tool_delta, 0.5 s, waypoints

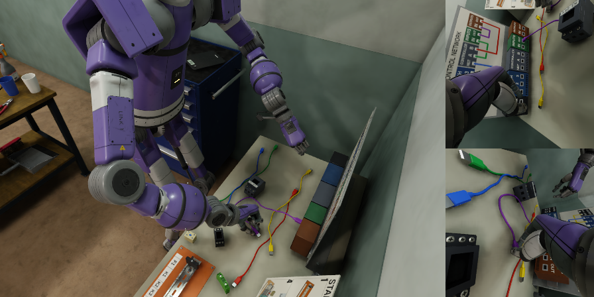R 127 839 466, 49 82 -30, 52 0 85, 0, tips 23 38 123, 16 60 126, 6 45 63, -11 43 56. L 313 739 750, 56 82 10, -17 0 98, 7, tips 15 -31 124, 15 -62 125, 6 -43 74, -10 -40 66. Base. Camera 1526, 2 70 71, 100 -2 0

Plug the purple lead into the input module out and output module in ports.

R500500500500500500506t500495500i499505499m500500501r500500500 L500500500500500500501i500500500m500500500r500500500 B500500500
